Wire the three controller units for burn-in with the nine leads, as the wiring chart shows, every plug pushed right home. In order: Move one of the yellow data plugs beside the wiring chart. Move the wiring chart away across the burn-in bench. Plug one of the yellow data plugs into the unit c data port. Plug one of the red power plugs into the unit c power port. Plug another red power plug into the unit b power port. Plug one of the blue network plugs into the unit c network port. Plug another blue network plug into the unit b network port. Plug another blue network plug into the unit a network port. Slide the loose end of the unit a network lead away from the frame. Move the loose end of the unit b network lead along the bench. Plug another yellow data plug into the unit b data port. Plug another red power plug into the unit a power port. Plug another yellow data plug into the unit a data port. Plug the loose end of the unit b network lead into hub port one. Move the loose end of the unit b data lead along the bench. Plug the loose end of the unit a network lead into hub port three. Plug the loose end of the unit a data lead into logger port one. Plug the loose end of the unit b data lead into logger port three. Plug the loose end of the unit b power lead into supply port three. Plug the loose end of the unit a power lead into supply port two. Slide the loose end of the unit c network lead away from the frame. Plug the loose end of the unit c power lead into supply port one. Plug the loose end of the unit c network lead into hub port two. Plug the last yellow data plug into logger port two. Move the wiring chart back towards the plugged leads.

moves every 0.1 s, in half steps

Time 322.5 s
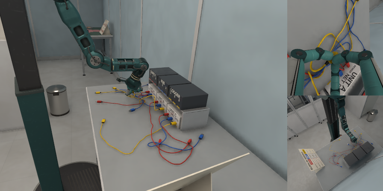C525 R484634547489577563554452569003t500487637i502501632m488507637e437571505

R462490521492442489500i498499499m511494492
R458492521491442491500t500507495i499500500m509495493
R452496523488442494500
R450498524487442495500
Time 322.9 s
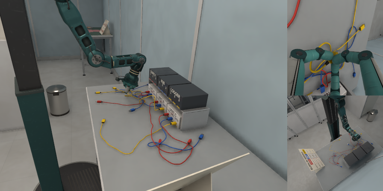C525 R474633551470582548517455588003t500487637i502501632m488507637e436570510

R443502523486442497500
R438506520487442500500
R427514514486442502500
R416520511485442503500
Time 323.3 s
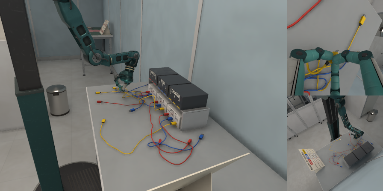C525 R461635555455586524478464591003t500487637i502501632m488507637e432570516

R403526504485444508500
R395532495485446512500
R394536488486452513500
R404536484491458513500
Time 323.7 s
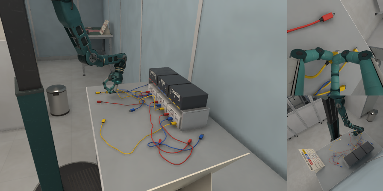C525 R439641553446584494447471579003t500487637i502501632m488507637e423572519

R430534487494470512500t500508495m510494493
R458530490495480509500t500509494i498499498m511494492
R484524496498490504500t500508495i499499499m510494493
R500520500t500507495m509495493
